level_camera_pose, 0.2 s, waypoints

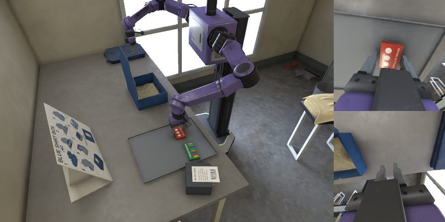R -286 697 1468, 0 100 0, -39 0 92, 24. L 27 866 797, 1 100 0, 95 -1 33, 66. Base. Camera 894, -3 66 75, 100 5 0
R429674617500600500461500592024 L507716449501600500595499533066 B500500500

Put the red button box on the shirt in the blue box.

L507718449500600500595500533066
